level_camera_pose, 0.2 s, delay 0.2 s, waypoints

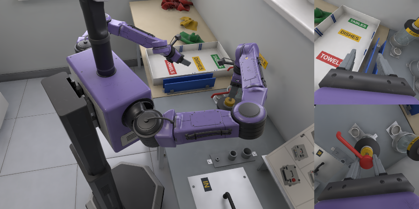R 343 726 741, -3 100 0, 38 1 93, 36. L 156 783 1059, 69 64 34, 44 0 -90, 62. Base. Camera 962, 0 74 67, 100 0 0
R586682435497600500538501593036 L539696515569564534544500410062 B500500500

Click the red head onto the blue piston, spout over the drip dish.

R586683435498600500537501593026 L539696514569564534544500410062
